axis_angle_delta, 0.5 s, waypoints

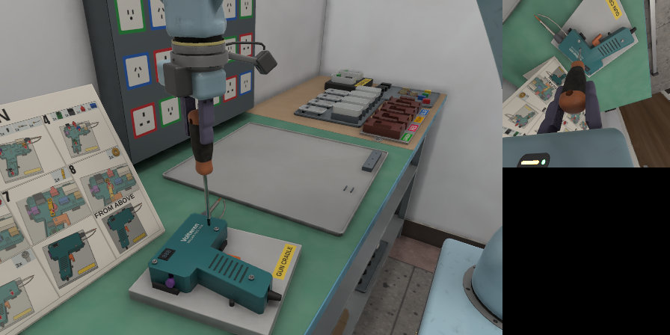R 495 212 232, -1 0 -100, -96 29 1, 29. Base. Camera 199 555 414, 48 -75 -46, -84 -55 1

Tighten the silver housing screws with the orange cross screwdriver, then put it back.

position: -0.7 -1.5 -1.2; rotation: 0.02 0.01 1.00 6.8; gripper: 0.0
base: 0.0 0.0 0.0
